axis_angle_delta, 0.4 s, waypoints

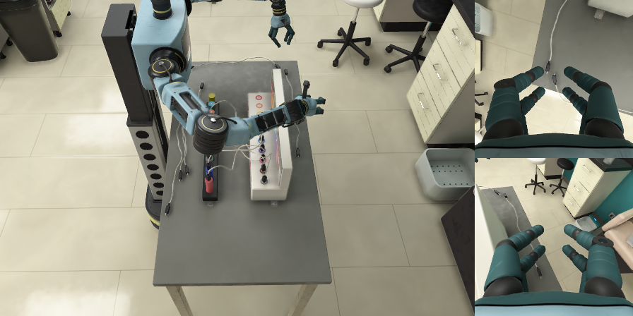R 582 -165 287, 50 68 -54, 86 -46 21, 28, tips 19 -22 131, 19 23 131, -19 22 131, -19 -22 131. L 514 301 204, 16 -20 -97, -96 -28 -10, 28, tips 19 22 131, 19 -22 131, -19 -22 131, -19 23 131. Base. Camera 289 -1135 1306, 1 58 -82, 100 -1 0

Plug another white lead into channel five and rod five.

right position: 0.2 -2.5 -7.8; rotation: -0.85 0.41 0.33 28.8; gripper: 2.8; thumb: 0.0 0.0 0.0; index: 0.0 0.0 -0.1; middle: 0.0 0.0 0.0; ring: 0.0 -0.1 0.0
left position: 2.2 2.0 -5.1; rotation: 0.73 0.38 -0.57 9.7; gripper: 2.9; index: 0.0 0.0 -0.1; middle: 0.0 0.0 0.0; ring: 0.0 0.0 0.0
base: 0.0 0.0 0.0
